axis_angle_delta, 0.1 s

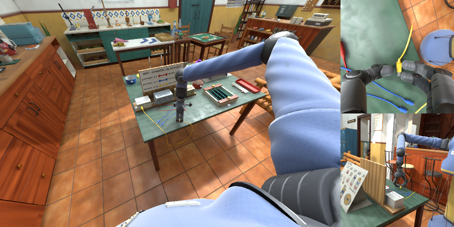R 705 -241 21, -12 4 -99, -94 32 12, 17, tips 0 -20 159, 15 19 160, -15 19 161. Base. Camera 135 -25 711, 67 -17 -72, -24 -97 0

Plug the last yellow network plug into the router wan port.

position: 0.0 0.0 0.0; gripper: 1.3; thumb: 0.0 0.2 0.0; index: 0.0 -0.4 0.0; middle: 0.0 -0.4 0.0
base: 0.0 0.0 0.0
